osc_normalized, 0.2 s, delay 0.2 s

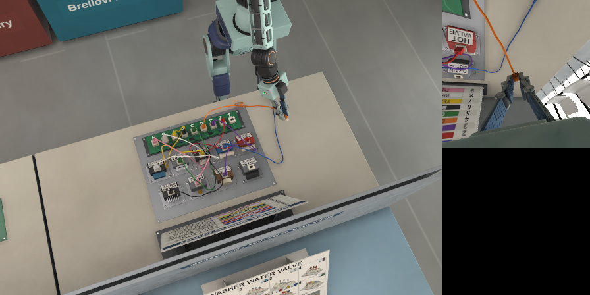R 472 -32 168, 43 25 -87, -49 87 1, 15. Base. Camera 1027 -538 1550, -34 15 -93, 34 94 3

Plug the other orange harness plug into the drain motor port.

[0.040, -0.041, 0.090, -0.018, 0.105, -0.271, 1.00, 0.000, 0.000, 0.000]
